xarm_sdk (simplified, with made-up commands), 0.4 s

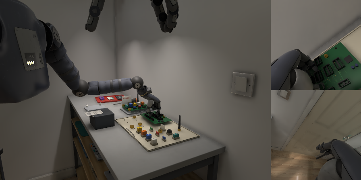R 400 -270 454, 0 0 -100, 100 0 0, 96, tips 15 -12 123, 21 106 124, 4 106 125, -13 107 122, -28 104 102. L 565 458 38, 0 0 -100, -92 -39 0, 19, tips 15 -23 124, 15 -70 125, 6 -44 75, -10 -40 66, -21 -39 60. Base. Camera 390 -574 414, 6 97 -21, 100 -6 0
right.set_servo_cartesian([399.8, -269.8, 453.6, -180.0, 0.0, 90.0])
right.set_gripper_position(850)
right.move_thumb(15.0, -12.1, 123.1)
right.move_index(21.1, 105.6, 124.2)
right.move_middle(4.0, 106.3, 125.3)
right.move_ring(-12.5, 106.7, 121.6)
right.move_little(-28.1, 104.4, 102.2)
left.set_servo_cartesian([564.6, 458.5, 38.4, 179.9, -0.3, -66.9])
left.set_gripper_position(166)
left.move_thumb(15.3, -23.2, 124.4)
left.move_index(15.3, -70.0, 125.3)
left.move_middle(6.2, -43.8, 74.6)
left.move_ring(-10.1, -40.2, 65.9)
left.move_little(-21.2, -38.7, 59.9)
base.move(0.0, 0.0, 0.0)

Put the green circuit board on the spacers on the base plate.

left.set_servo_cartesian([563.9, 457.9, 38.3, 179.8, -0.3, -66.9])
left.set_gripper_position(100)
left.move_thumb(15.3, -29.2, 124.4)
left.move_index(15.3, -66.1, 125.3)
left.move_ring(-10.2, -40.1, 65.8)
left.move_little(-20.8, -38.6, 60.0)
